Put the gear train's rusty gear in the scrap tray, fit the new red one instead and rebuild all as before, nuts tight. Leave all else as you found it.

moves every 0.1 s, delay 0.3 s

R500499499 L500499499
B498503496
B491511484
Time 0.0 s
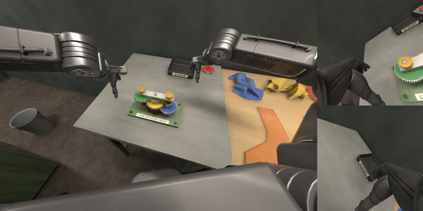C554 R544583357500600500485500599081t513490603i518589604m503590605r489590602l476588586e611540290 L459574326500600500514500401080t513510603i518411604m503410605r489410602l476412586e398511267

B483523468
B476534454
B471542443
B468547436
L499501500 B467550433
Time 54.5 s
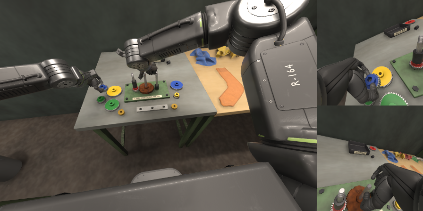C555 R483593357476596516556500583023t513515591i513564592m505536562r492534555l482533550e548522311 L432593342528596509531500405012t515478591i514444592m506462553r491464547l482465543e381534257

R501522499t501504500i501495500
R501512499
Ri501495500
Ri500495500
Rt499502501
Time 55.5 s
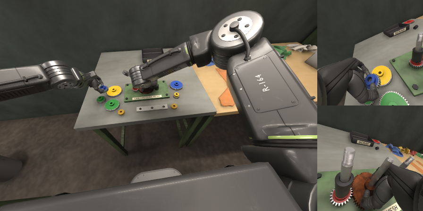C554 R483606358475596517556500583014t515520590i515556591m505536562r492534555l482533550e546529315 L432594342528596509531500405012t515478591i514444592m506462553r491464547l482465543e381534258

Rt500510497i502489495m500500497r500500497l500500498
Rt500514495i503486493 L501498500
Rm500500497l501500498
Rt500514495i502485493m500500497r500500498l501501498
Rr500500498
Rm500500497r500500498l500500498
hold
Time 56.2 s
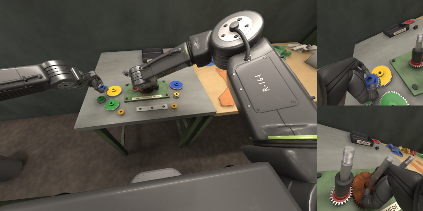C554 R483606357475595516556500583012t516521590i516555591m505536558r492534552l482533547e546529315 L432593342528596509531500405012t515478591i514444592m506462553r491464547l482465543e381534258

Rt500516493i503483491m500500497r500500498l500500498
Rt501519491i504480489r500500498
Rt500520491m500501498l500501498
Ri500480488r500501498
Rt502520491m500501499
hold
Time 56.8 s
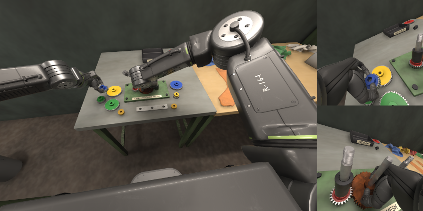C554 R483606357475595516556500583012t516522590i518555591m505537554r492534549l482534544e546529315 L432593342528596509531500405012t515478591i514444592m506462553r491464547l482465543e381534258

R502503501
R502496501r499501499l500501500
R502485501
R502467501
R501448500e508472491
R502434499t504522487e509466488
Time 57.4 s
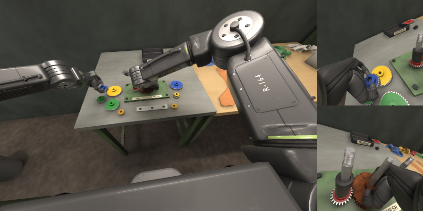C554 R483606357476596516555500583012t514522591i516555592m505538553r492535547l482535543e546529314 L432593342528596509531500405012t515478591i514444592m506462553r491464547l482465543e382534258

R502429499e507460483
R503428501500499500500e507459480
R504432505500496500500e510466482
R510451514501490500500e518481490
R516476524500484500500t501514492i502490496e525499499
